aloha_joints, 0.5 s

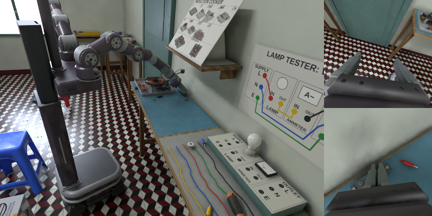R joints -3 65 42 19 118 -34 92, 704 -270 33, 53 -47 -70, -67 -74 -1, 8. L joints 92 44 -2 123 67 53 16, 215 505 141, 74 -13 -66, -19 -98 -2, 94. Torso joints 731. Base. Camera -214 -1205 603, 53 70 -49, 81 -58 5
[1.604, 0.775, -0.038, 2.155, 1.172, 0.930, 0.285, 1.00, -0.044, 1.136, 0.729, 0.333, 2.068, -0.597, 1.602, 0.08, 0.731, 0.000, 0.000, 0.000]

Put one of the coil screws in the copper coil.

[1.605, 0.775, -0.038, 2.155, 1.171, 0.930, 0.285, 1.00, -0.048, 1.059, 0.761, 0.371, 2.078, -0.603, 1.593, 0.00, 0.731, 0.000, 0.000, 0.000]
